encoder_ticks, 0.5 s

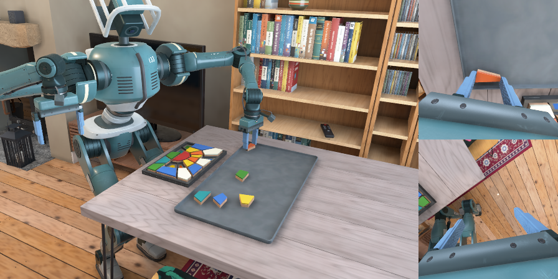R joints 124 96 -100 136 -74 109 -137, 260 -362 207, 0 0 -100, 0 -100 0, 110. L joints 104 70 -123 110 -92 70 45, 403 352 27, 0 0 -100, 10 -100 0, 52. Torso joints 261. Base. Camera 1280 -700 621, -67 63 -39, 67 74 2
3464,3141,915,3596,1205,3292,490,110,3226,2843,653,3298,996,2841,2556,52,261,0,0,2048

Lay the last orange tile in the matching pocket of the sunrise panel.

3463,3141,914,3596,1204,3292,489,110,3251,2848,672,3315,1013,2879,2536,41,261,0,0,2048
